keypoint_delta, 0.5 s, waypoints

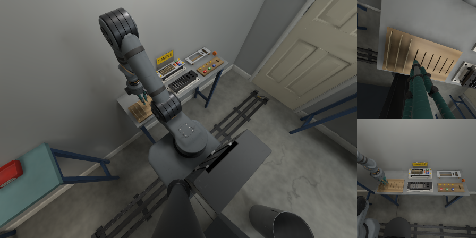R -249 725 480, 0 100 0, -18 0 98, 19. Base. Camera 799, 0 91 42, 100 0 0

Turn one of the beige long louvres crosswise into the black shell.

R470533476499500500498500500
